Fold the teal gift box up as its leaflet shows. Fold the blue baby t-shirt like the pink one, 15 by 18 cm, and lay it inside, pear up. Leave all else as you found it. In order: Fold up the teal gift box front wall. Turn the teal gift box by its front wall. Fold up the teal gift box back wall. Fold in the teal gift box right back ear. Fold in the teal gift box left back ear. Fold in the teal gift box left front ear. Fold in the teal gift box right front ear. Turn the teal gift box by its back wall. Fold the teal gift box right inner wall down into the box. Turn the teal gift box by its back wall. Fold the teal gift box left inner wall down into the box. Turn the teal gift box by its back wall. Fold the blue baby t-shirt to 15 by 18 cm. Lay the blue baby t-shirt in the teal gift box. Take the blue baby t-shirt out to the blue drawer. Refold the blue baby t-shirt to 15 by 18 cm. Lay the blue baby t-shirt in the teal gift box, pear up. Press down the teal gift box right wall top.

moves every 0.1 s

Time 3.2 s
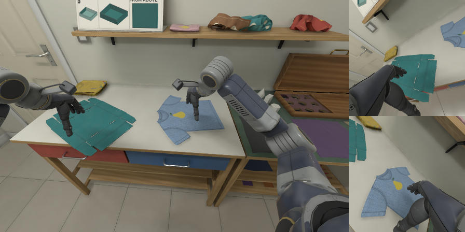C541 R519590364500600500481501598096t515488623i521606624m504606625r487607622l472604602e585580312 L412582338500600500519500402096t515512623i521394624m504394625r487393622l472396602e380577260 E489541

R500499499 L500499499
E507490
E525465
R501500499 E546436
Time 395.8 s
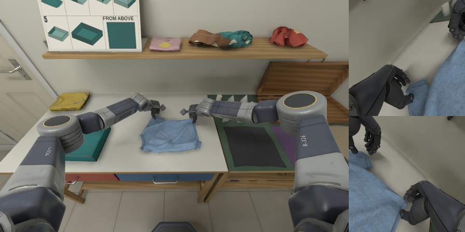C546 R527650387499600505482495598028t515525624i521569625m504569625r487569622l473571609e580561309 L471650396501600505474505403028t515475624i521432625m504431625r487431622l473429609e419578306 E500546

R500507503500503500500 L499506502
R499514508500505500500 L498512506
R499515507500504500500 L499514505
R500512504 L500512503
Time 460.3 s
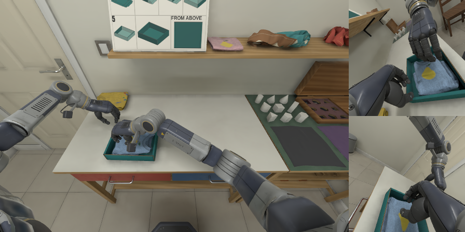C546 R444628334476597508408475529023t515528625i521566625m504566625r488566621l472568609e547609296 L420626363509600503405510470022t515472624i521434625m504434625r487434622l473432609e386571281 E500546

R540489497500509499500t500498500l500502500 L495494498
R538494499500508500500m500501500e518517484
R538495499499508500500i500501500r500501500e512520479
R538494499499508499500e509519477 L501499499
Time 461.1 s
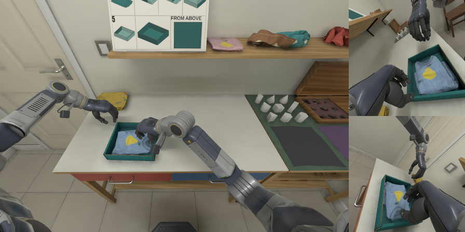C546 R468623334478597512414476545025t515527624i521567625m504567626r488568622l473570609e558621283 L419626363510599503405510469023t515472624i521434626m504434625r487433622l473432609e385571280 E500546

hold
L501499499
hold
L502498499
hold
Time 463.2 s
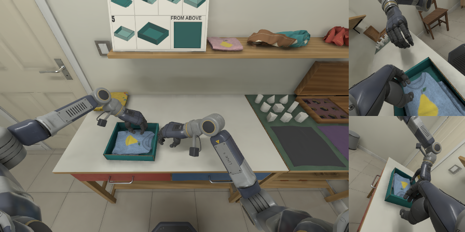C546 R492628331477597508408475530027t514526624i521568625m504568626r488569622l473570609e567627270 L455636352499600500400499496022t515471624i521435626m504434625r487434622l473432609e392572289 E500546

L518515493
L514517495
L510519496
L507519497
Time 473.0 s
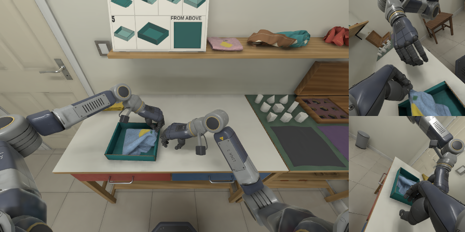C546 R497627327483598504404483524031t515524624i521570625m504570626r487571622l473572609e569625272 L479628351503600500400503496000t513453622i523452625m504449625r487453622l472451610e399569296 E500546

L511505499e507500506
L510506499
L509507499
L508509499
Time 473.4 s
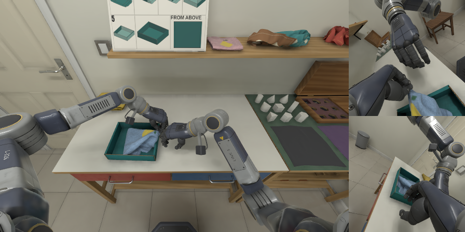C546 R497627327483598504404483524031t515524624i521570625m504570626r487571622l473572609e569625273 L483630350503600500400503496000t513453622i523452625m504449625r487453622l472451610e402569298 E500546

L505510499
L504511499
L502512499
L501512499
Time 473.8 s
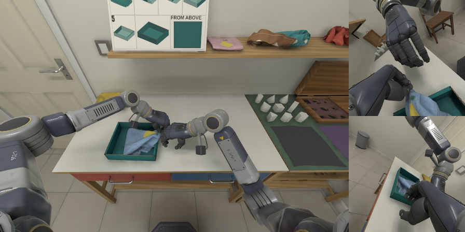C546 R497627327483598504404483524031t515524624i521570625m504570626r487571622l473572609e569625273 L485635351503600500400503496000t513453622i523452625m504449625r487453622l472451610e403572299 E500546

L499511499
L499509498t504486493e502505500
L499505499t504493497i498504498m501501499r500495500l499496500e501501500
Lt503507500i499492500m500492500r499486501l498487501e501499501
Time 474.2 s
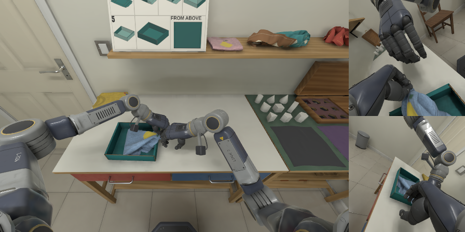C546 R497627327483598504404483524031t515524624i521570625m504570626r487571622l473572609e569625272 L484640351503600500400503496000t513453622i522452625m504449625r487452622l472450610e404575299 E500546

Lt502517502i500486501m500492499r500485500l499486500
Lt502518503i500487501m500488501r501491499l501486500
Lt501512502i499490501m500492501r501493499l502494499
Ll501496499
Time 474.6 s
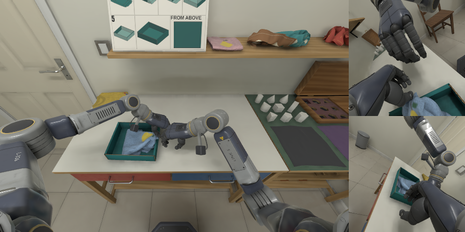C546 R497627327483598504404483524031t515524624i521570625m504570626r487571622l473572609e569625273 L484640351503600500400503496018t515470624i522437626m504437625r488438621l472434610e404574299 E500546

Lm500498500
Ll500499500
hold
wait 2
L497491500t500501500
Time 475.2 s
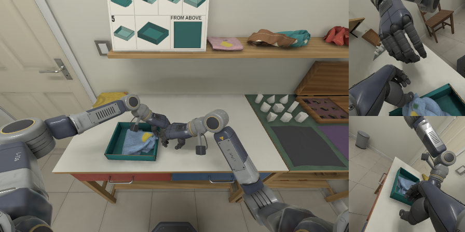C546 R497627327483598504404483524031t515524624i521570625m504570626r487571622l473572609e569625273 L484639351503600500400503496021t515471624i521435626m504435625r487435621l473433609e404574299 E500546

L494483502t500502500i500499500m500499500r500499500l500499500
L491481504
R498499499 L488484504500500499500i500498500m500498500r500498500l500498500
R489499500500499498500 L484487505500500498500t500501500
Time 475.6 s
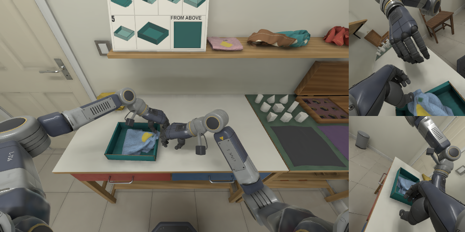C546 R496627327483598504404483524031t515524624i521570625m504570626r487571622l473572609e569625273 L480632352504600500400504496024t515473624i521434626m504434626r487434621l473432609e401572298 E500546

R479498502500498496500t500499500m500501500 L480490506500500498500t500501500i500498500m500498500r500498500l500498500e493499494
R473497503499498495500 L477493507500499497500t500501500e492499493
R471498503499498495500 L474495507500499497500t500502500
R469498503499498495500 L474496506500500497500i500499500m500499500r500499500l500499500
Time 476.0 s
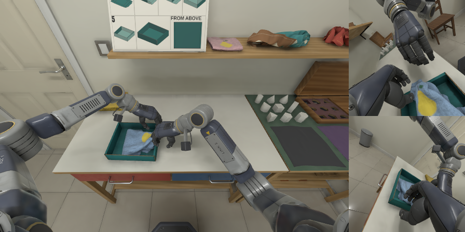C546 R487627329489599502403489521032t515524624i521570625m504570626r487571622l473572609e565620283 L472630355507600500400507495026t515473624i521432626m504432626r487432621l473430609e398572294 E500546

R468498504499498495500l500501500 L474495507500500497500t500502500i500498500m500498500r500498500l500498500
R468499504499498495500 L474497507500499497500
R468501504500497495500 L474499506500499497500e496504495
R467502505500497495500 L475502504500500497500e496503494
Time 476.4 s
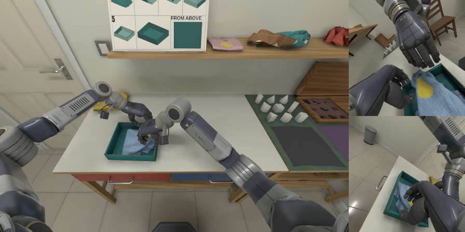C546 R472627331499600500401499517032t515523624i521570625m504571626r487571622l473573609e556612294 L459628359513599500401513494030t515475624i521430626m504430626r487430621l473428609e395574291 E500546

R467502505500498495500t500499500i500501500r500501500 L475505503501500497500t500501500l500499500e497506495
R467502504499498495500 L476508502501499497500e497508494
R468503504499498495500 L477509501500499497500t500501500i500499500m500499500r500499500e499508496
R470504505500498496500 L479509501500500497500e501508498
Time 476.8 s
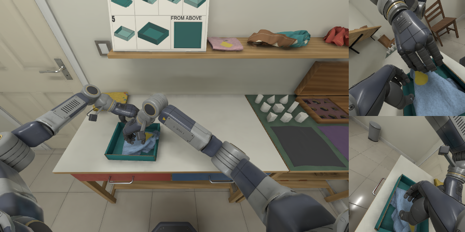C546 R457628333507600499401507514033t515523624i521571625m504571626r487572622l473573609e544603300 L448632360518598501402518494031t514476624i521430626m504430626r487430621l473427609e393577288 E500546

R472506504500498497500 L480509501500500497500t501501501e502507499
R474509503500498497500 L481509501500499498500t501501501
R475511503 L483507500500499498500t500501500
R477513503500499499500 L489504499
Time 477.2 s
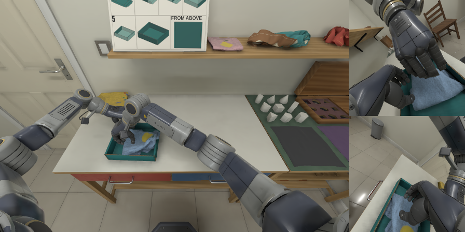C546 R445632336512599498401512511033t515523624i521571625m504571626r487572622l473573609e532596302 L440636361522597501403522493033t515477625i521429626m504429626r487429621l473427609e394580287 E500546

R481513502500499498500
R490507500
R498501499
R501499499501500501500
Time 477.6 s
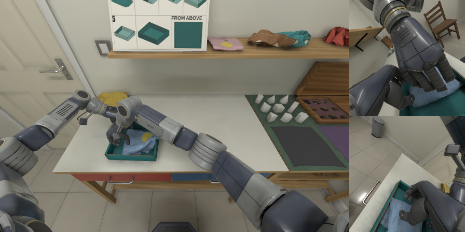C546 R440636336514599498402515510033t515523624i521571625m504571626r487572622l473573609e526593301 L439636361523597501403523493033t515478624i521429626m504429626r487429621l473427609e394580287 E500546

hold
hold
hold
R500505498 L500505499500500501500
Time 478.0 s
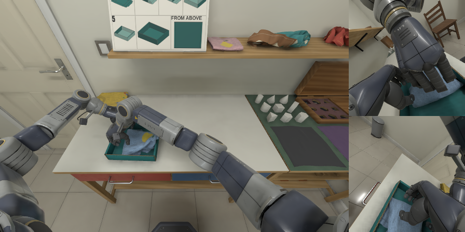C546 R439636337514599499401514510033t515523624i521571625m504571626r487572622l473573609e526593301 L439636361522597502403522493033t515478624i521429626m504429626r487429621l473427609e394580287 E500546

R498511497500500501500 L500511498500500503500
R497514497 L500514498500500504500
R497515496500500501500 L500514498500500503500
R498516496 L499516498500500503500
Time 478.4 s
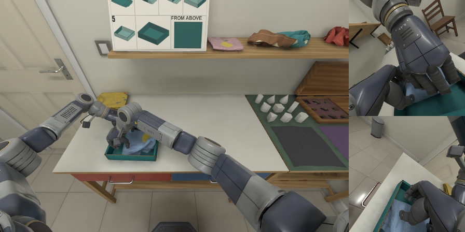C546 R438643335513599498401513510033t515523624i521571625m504571626r487572622l473573609e525595299 L438643361518598501402518493033t515478624i521429626m504429626r487429621l473427609e395582288 E500546

R498516496500500502500 L499517498500500504500
R498516497 L500516498e505503504
R500516498 L501515499e506504505
R501515499 L501514499e506506504
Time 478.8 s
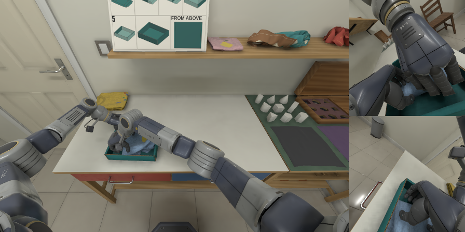C546 R437650335511599498401511510033t515523624i521571625m504571626r487572622l473573609e524598298 L437650361515599501401515493033t515478624i521429626m504429626r487429621l473427609e396584288 E500546

R501513499 L501513498
R501509499 L501509499
R501506499 L501505499
R501505499 L501504499
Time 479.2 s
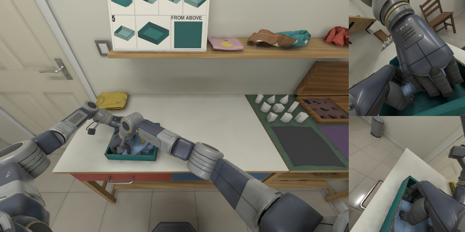C546 R437654335511599498401511510033t515523624i521571625m504571626r487572622l473573609e524599297 L437654361515599501401515493033t515478624i521429626m504429626r487429621l473427609e398586289 E500546

R501504499 L501504499
R501502499 L501503499
L500503499500500501500
Li500499499
Lm501499500
Rt500505500i500496500m500495500r500496500l500496500 Lt500496500i500505500m500504500r500504500l500504500
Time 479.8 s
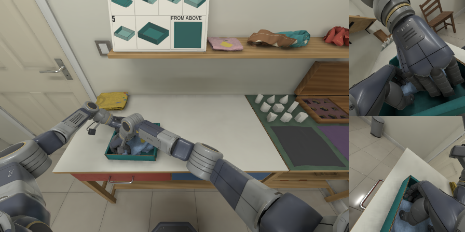C546 R436655335511599499401511510033t515523624i521571625m504570626r487572622l473573609e523599297 L437655361515599501401515493033t515477624i521429625m504429625r487429621l473427609e398587290 E500546

Ri500495500m500494500r500495500l500495500 L501502499t500495500i500503501m500505500r500505500l500505500
Rt500505500m500494500r500495500l500495500 Li500504500m500505500
Rt500505500i500495500m500494500r500495500l500495500 Lt500496500i500506500m500506500r500505500l500505500
R501500499t500505500i500495500m500494500r500495500l500495500 Lt500496500i500506500m500506500r500505500l500505500
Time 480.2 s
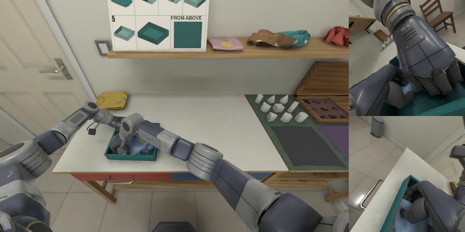C546 R436655335511599498401511510022t515528625i521566625m504563626r487566622l473567609e523599297 L438655361515599501401515493025t515473624i521432626m504433626r487434621l473433609e398587290 E500546

Rt500505500i500495500m500494500r500495500l500495500 Lt500496500i500506500m500506500r500505500l500505500
Rt500505500i500495500m500494500r500495500l500495500 Lt500495500i500508499m500507499r500505500l500505500
Rt500506500i500495500m500494500r500495500l500495500 Lt500495500i500508499m500507499r500505500l500505500
R501496499t500506500i500494500m500494500r500495500l500495500 L499499498t500495500i500503499m500507499r500505500l500505500
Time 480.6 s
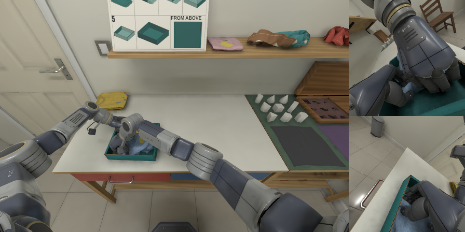C546 R436655335511599498401511510010t515532625i521559626m504556626r487559622l473561609e523599297 L438654361515599501401515493017t515469625i521436626m504439626r487441622l473439609e398587290 E500546

R502492499501500501500t500507499i500494500m500493499r500494500l500495500 L500495498t500494499m500506499r500505500l500505500
R503489500501501502500t500507499i500494500m500493499r500494500l500495500 L502492499500499502500t499493499m500506499r500505500l500505500
R504488499500501502500t500507499i500493499m500494499r500494500l500495500 L503488499500499502500m500506500r500505500l500505500
R505486499500501502500t500504499i500492498r500494500l500495500 L504486499t500495500m500506500r500505500l500505500
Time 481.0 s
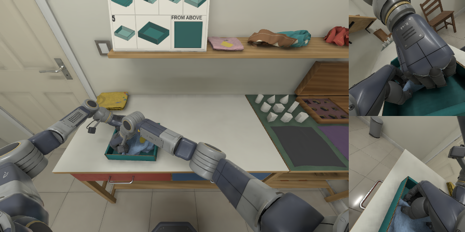C546 R437652335510600499401510511003t515535625i522555626m503551626r487553622l473555609e526600297 L438652361514599501401514492009t515465625i521437625m504444626r487446622l473445609e397585288 E500546

R505486499500501502500t500503499i499492498r500495500l500495500 L504486499500499501500t500494500m500507499r500505500l500505500
R506487499500501502500t501512497i499494498m501495498l500496500 L505487499500499502500t500493500m500508499r500505500l500504500
R506487498500500502500t502521493i498491496m501494496 L506487499500499502500t500495499m501504499r500499500l500501500e498490503
R507488499501500503500t503529489i498488494m501492495 L507487500500498502500t501486496i499507499m501507497r500499500l500498500
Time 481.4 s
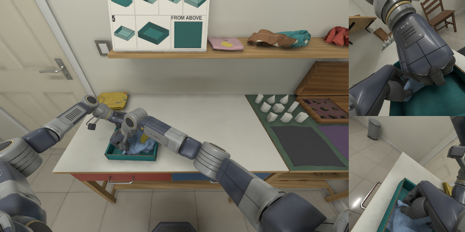C546 R439646335506600499401506512001t515533626i521550626m503549626r487548622l473549609e530601298 L440646361511599501401511491007t515464626i521437625m503447628r487452622l473451609e395582288 E500546

R508488499501501503500t503530489i499488495m501492496 L507488500500498502500t502477491i499511497m501509495l500498500
R509488499500501502500 L508489499500498502500t502473489i499513496m501511494
R508488499500500502500 L508489499500498502500r500501500
R507490499500500502500 L507489499500498501500
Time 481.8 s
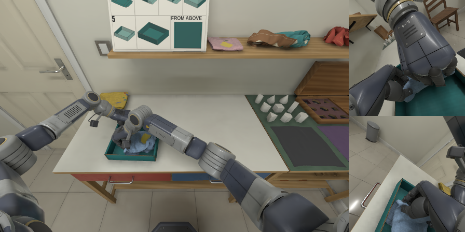C546 R442641335502600500401502513000t515536626i523552626m503550627r487548622l473549609e534603299 L443641361508600501401508488003t516461625i521440625m504446628r487451622l473449609e393579288 E500546

R507491499500501502500m502491495 L506490499500498501500
R505493499 L504493499
R503496499500500501500
hold
